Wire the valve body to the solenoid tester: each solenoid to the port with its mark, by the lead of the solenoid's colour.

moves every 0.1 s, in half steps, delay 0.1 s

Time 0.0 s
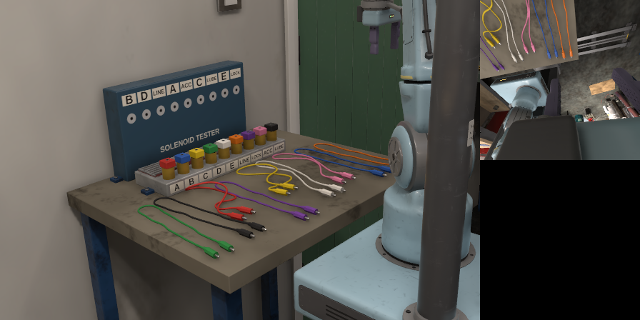C520 R575556577501600501572499570072e574482499

hold
R500502500
R500510500e500510500
R500522500e500524500
R500532500e500536500
R500540500e500540500
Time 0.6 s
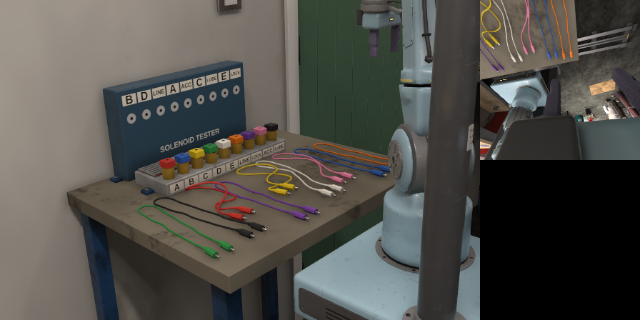C520 R575560577501600501572499570072e574486499

R500550500e499542502
R500552500e501542503
R500548500e501542503
R500540500e500540500
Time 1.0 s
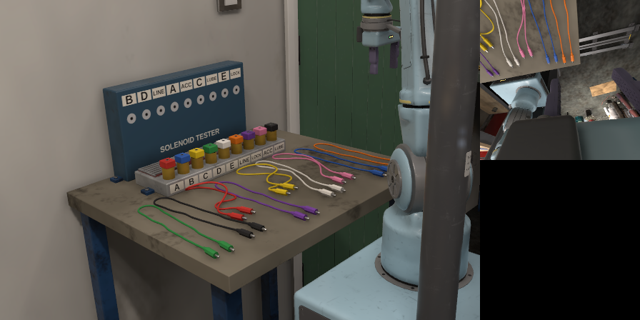C520 R575570577501600501572499570072e574495499

R500538500e500540500
R500540500e500540500
R500540500e500540500
R500540500e500540500
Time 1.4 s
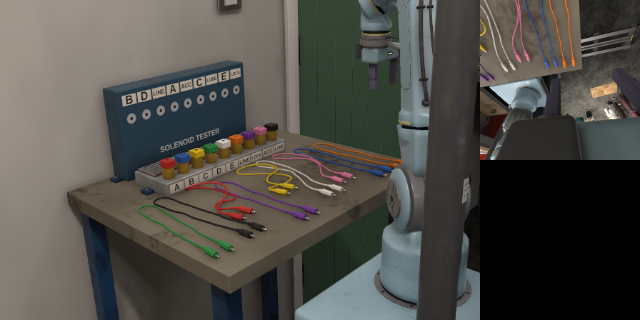C520 R575579577501600501572499570072e573504499

R500540500e500540500
R500536500e501540498
R500538500e500542500
R500542500e500542500
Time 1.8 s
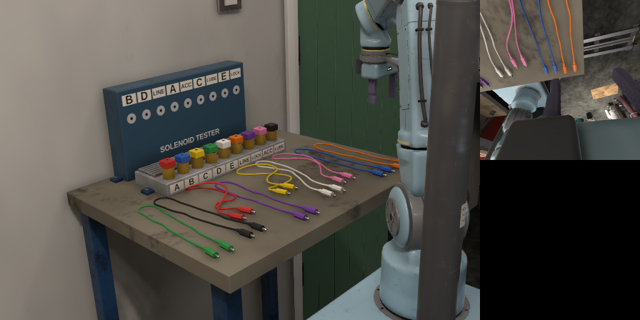C520 R575589577501600501572499570072e574513499

R500542500e500542500
R500542500e500542500
R500540500e500542500
R500538500e500540500
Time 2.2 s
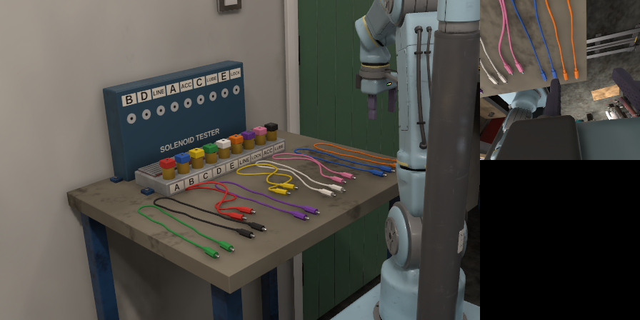C520 R575597577501600501572499570072e574522499

R500540500e500540500
R500540500e500540500
R500538500e498540499
R500532500e499542497
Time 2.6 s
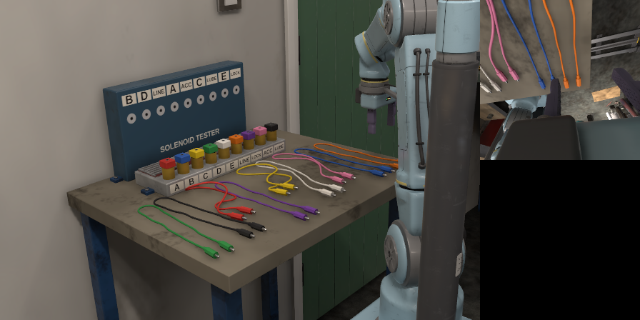C520 R575607577501600501572499570072e573531499

R500520500e500530496
Re501514498
R500502500
hold
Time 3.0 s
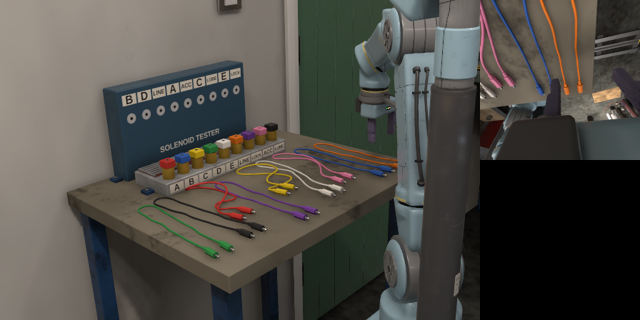C520 R575609577501600501572499570072e574535499

hold
hold
R497502498500500500460
R493500493498500499460
R476498478496500495460
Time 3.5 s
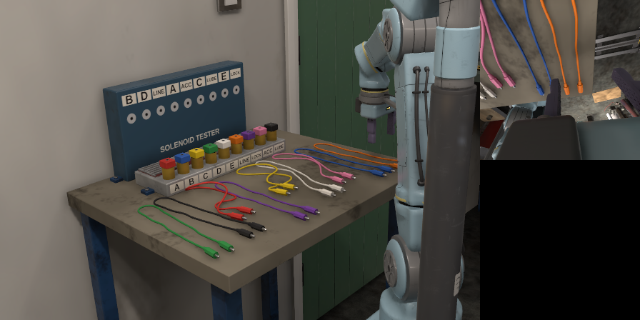C520 R574609577501600501572499570069e573535498

R457498460492498490460
R432496439489498488470
R414494423485498483500
R406492413483498482500
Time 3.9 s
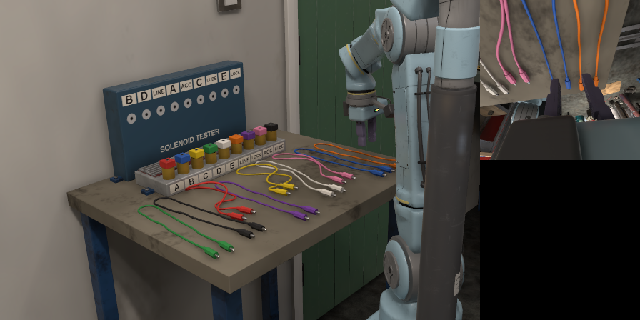C520 R563608567508600494571499570022e571533492

R402494413483498482500
R401494410481498481500
R401494410481498481500
R401494410481498481500
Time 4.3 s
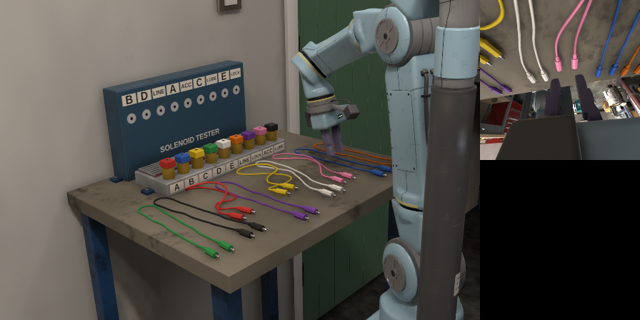C520 R541607548522596482570498572022e567533489

R400496412481498481500
R400496412480498483500
R398496410480498483500
R400496412480498483500
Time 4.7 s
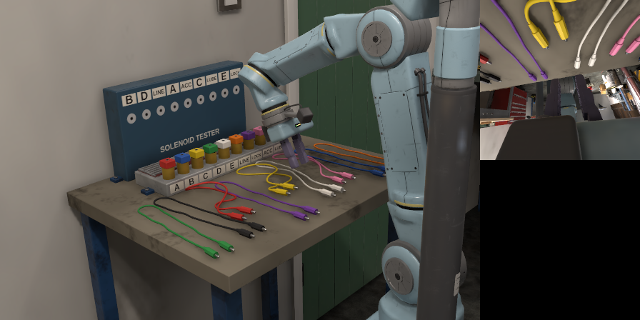C520 R519606529535589470568498573022e558535494

R398496410480498483500
R400496412480498483500
R403498414480498483500
R417502422484500485500
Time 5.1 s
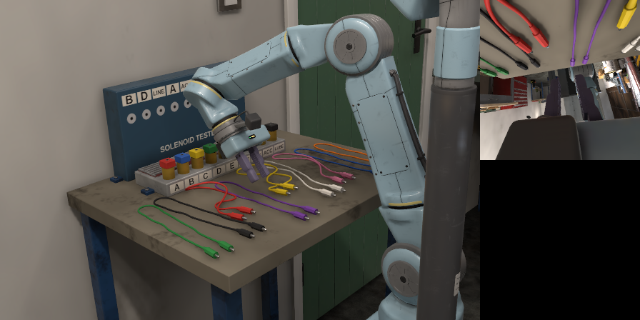C520 R498605510547578459567499574022e542541501

R439504437488500490500
R463508457490500493500
R486510477
R497506491
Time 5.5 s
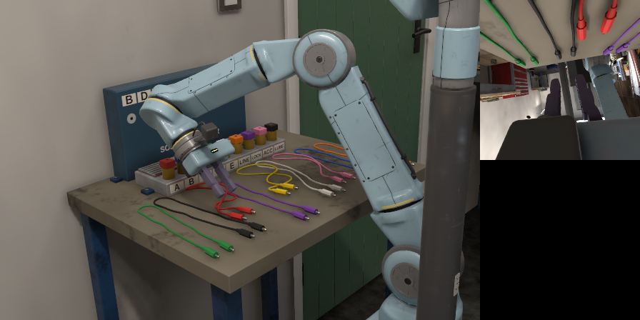C520 R486606498553571453567500575022e534544502

R499502497
hold
hold
hold
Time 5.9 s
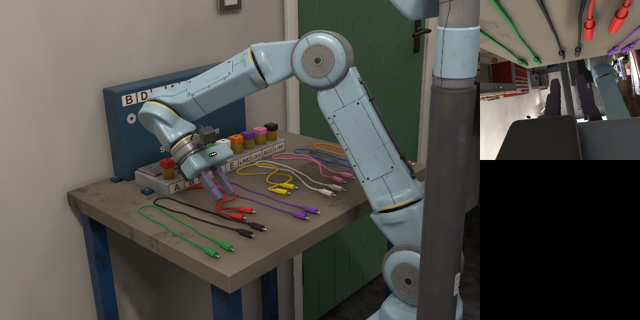C520 R486606497552571453567500574022e534544502

R502504497498500499496
R507512493
R519528481
R531542470502502501500
R534548465
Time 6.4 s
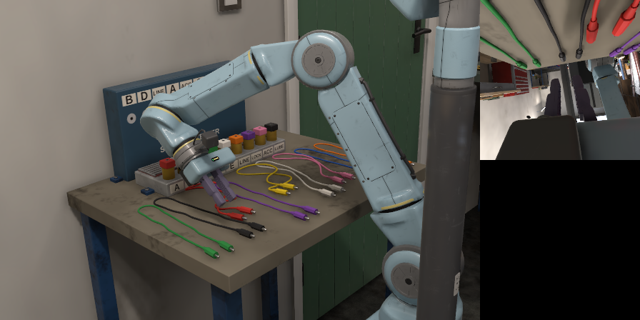C520 R489611495553570452567501574018e535543500

R531548470
R521538483
R513528492
R504516498
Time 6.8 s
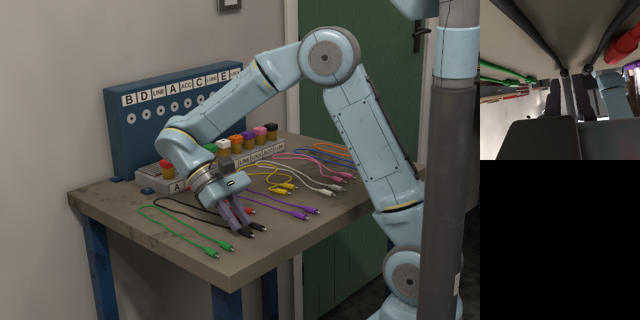C520 R495620489552571452567500574018e536542498

R503508499
hold
hold
hold
R500500500500500500482
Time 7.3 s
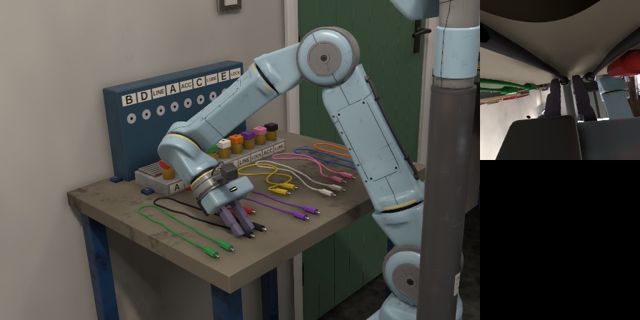C520 R495621489552571452567500574018e536542498

hold
hold
hold
hold
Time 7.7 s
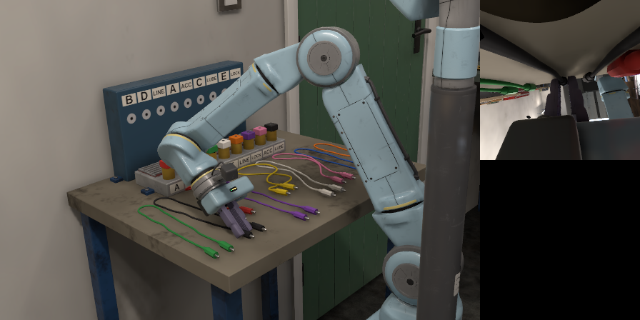C520 R495621489552571452567500574011e536542498

hold
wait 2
R500498500
R500494500
R501482503
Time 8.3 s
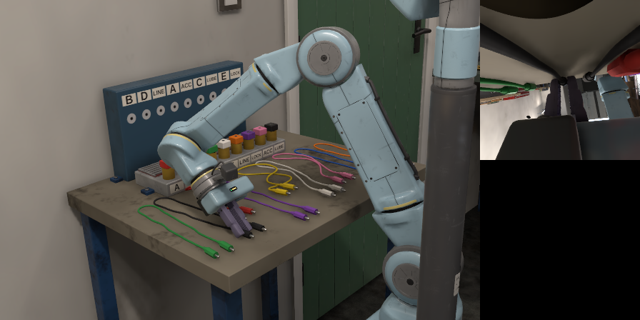C520 R495621489552571452567500574011e536542498

R505468508501496503500
R518456524503488514500
R533450545505480525500
R549450572507468538500
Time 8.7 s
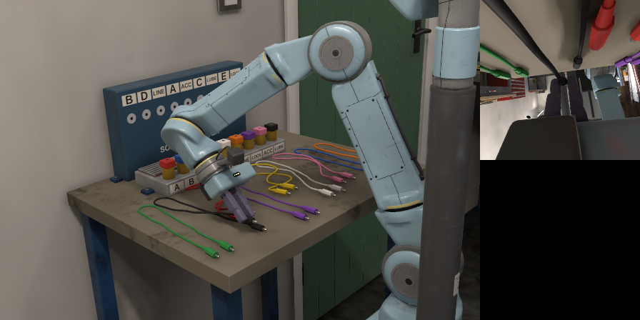C520 R499612494548577458561505579011e545538495

R560456591510458547500
R567458603514452552500
R566460607515450550500
R562462614518448542500
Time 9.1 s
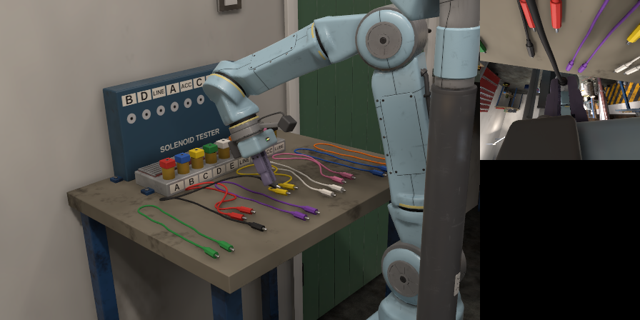C520 R513603515528594479527513595011e564533483

R558464616521448537500
R553464617523448534500
R552464619524448532500
R547464623525450531500
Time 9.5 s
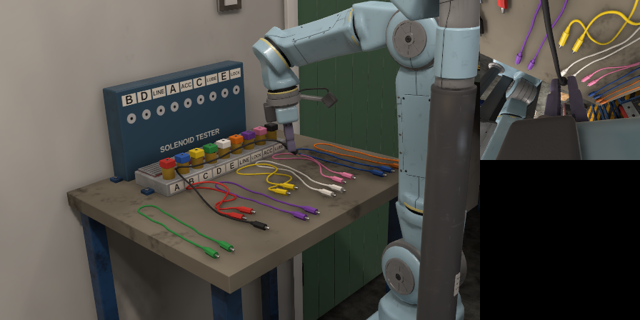C520 R525594540506600502486499599011e572532476

R538464622525454531500
R525462631533458531500
R509464630535466530500
R495464630535474530500
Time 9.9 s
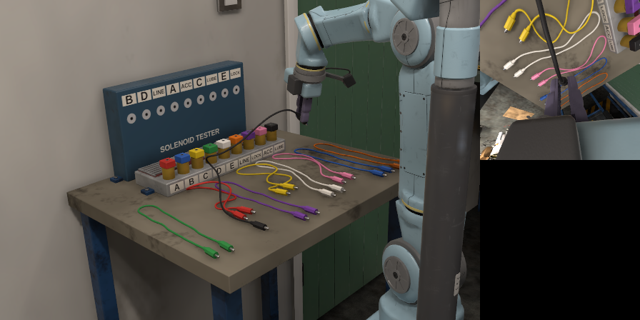C520 R531586567482596523460472587011e572532480

R484468628533488533500
R468474613522512540500
R455484592506538549500
R445494578493558555500
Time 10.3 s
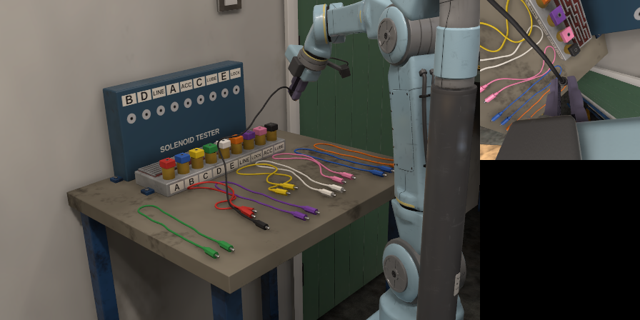C520 R526580591459582540477449583011e569533492

R445502567479570558500
R452512552468576558500
R463520538461574553500
R474526529461568546500
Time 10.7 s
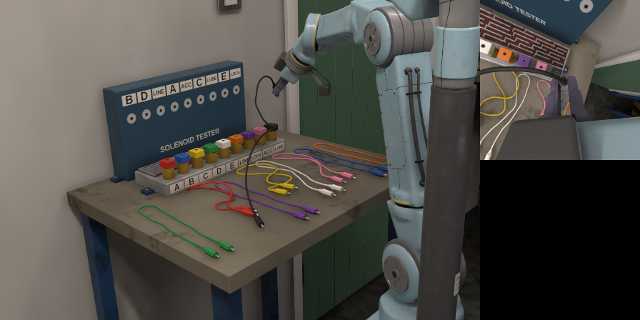C520 R517582602451572549542470586011e564535500

R483532522463558538500
R490530512474538526500
R496526507484522514500
R498516503493510507500
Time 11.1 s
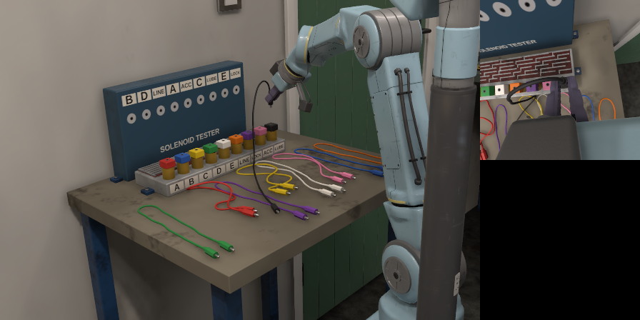C520 R514588606451572550571498571011e561537503

R497508501
hold
hold
hold
R500512500
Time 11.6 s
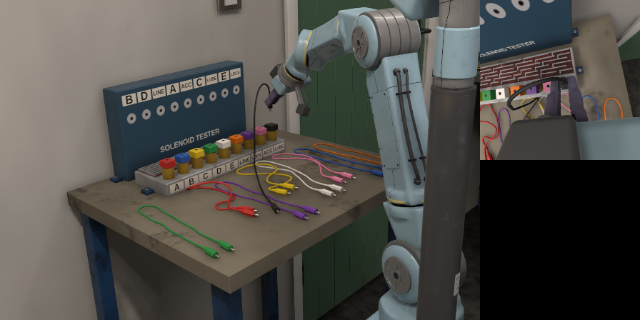C520 R514589606451571550571500570011e561537504

R500524500
R500530500
R501528498
R501524498
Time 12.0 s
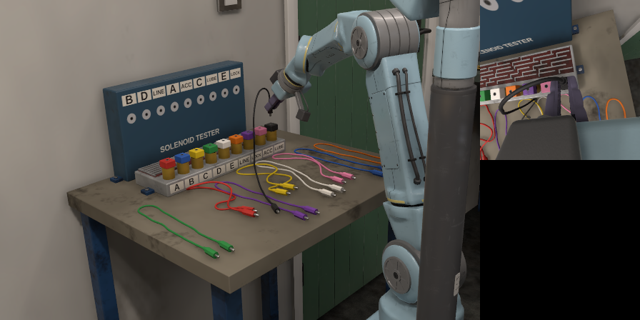C520 R514594606451571550571500570011e561537505

R500520500
R500516500
R500512500
R499512502
